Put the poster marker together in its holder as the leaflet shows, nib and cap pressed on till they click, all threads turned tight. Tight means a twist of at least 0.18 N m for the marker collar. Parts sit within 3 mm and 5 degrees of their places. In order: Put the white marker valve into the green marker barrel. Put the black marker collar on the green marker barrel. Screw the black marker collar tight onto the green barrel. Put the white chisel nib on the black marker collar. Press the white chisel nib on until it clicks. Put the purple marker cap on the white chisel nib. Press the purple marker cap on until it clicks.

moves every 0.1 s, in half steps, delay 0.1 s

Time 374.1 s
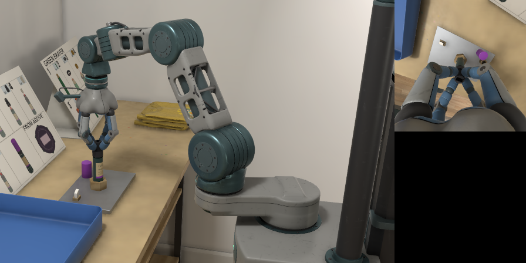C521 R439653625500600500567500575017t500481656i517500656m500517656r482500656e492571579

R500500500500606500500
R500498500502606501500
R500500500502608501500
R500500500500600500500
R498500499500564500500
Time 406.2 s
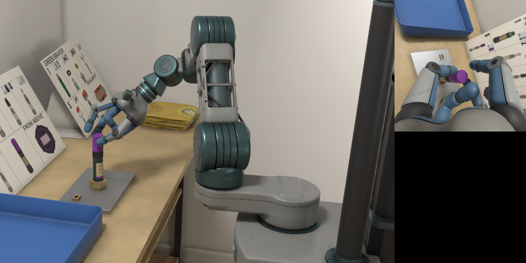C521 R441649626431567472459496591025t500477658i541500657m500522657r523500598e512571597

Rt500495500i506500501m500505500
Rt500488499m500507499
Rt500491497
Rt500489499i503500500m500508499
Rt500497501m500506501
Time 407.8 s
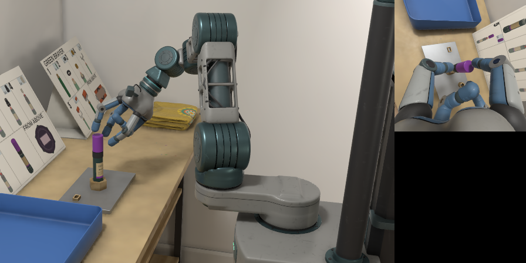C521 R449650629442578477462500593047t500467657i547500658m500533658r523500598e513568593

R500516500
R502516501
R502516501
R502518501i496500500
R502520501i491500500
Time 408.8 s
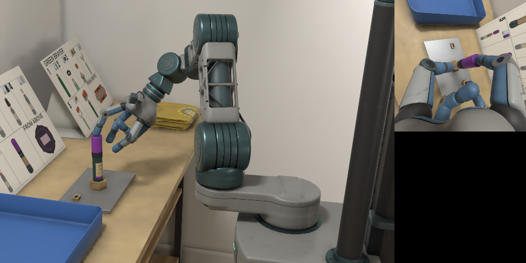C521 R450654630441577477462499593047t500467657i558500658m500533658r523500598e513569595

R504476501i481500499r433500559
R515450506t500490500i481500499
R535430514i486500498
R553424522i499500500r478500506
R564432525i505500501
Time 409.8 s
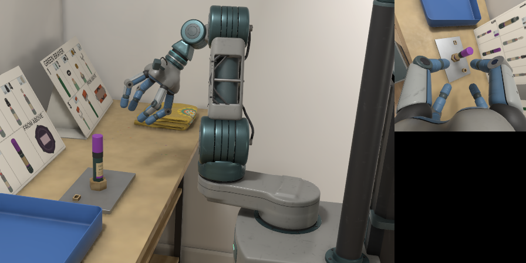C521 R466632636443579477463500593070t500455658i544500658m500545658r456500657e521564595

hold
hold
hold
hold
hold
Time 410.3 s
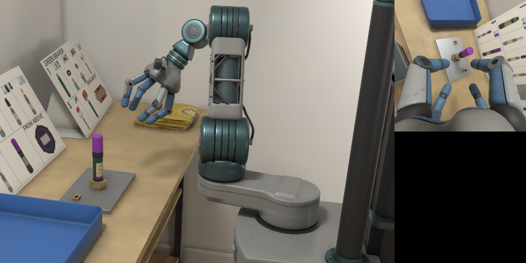C521 R466632636443579477462500593070t500455658i544500658m500545658r456500657e521564595

hold
hold
hold
hold
hold
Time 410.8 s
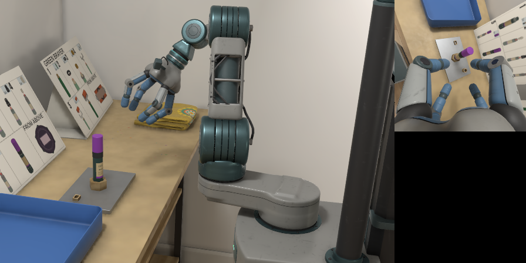C521 R466632636443579477462500593070t500455658i544500658m500545658r456500657e521564595

done
